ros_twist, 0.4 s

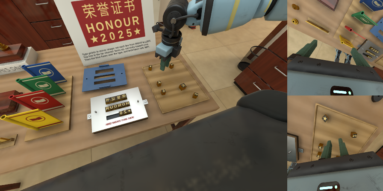R 529 -249 65, 0 0 -100, 48 -88 0, 23. L 450 350 233, 0 0 -100, 20 -98 0, 110. Base. Head -20 58. Camera 200 -24 426, 49 -18 -85, -35 -94 0

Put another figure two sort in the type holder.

right_twist: {linear: {x: 0.077, y: -0.136, z: -0.011}, angular: {x: -0.01, y: 0.00, z: -0.54}}
right_gripper: {position: 0.023}
left_twist: {linear: {x: 0.000, y: 0.000, z: 0.000}, angular: {x: 0.00, y: 0.00, z: 0.00}}
left_gripper: {position: 0.110}
cmd_vel: {linear: {x: 0.000, y: 0.000}, angular: {z: 0.000}}
head: {pan: 0.00, tilt: 0.00}
